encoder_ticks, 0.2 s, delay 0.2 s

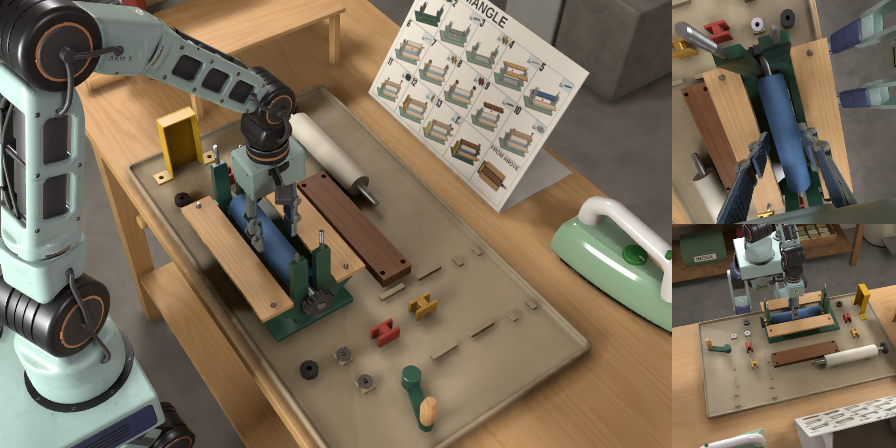R joints -24 11 -14 125 4 44 97, 391 72 121, 0 1 -100, -100 0 0, 49. Torso joints 368. Base. Camera -9 -695 1112, 37 55 -75, 83 -56 0
1777,2176,1890,3472,2099,2550,3153,49,368,0,0,2048

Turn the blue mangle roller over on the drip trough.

1779,2186,1892,3484,2104,2522,3149,49,368,0,0,2048
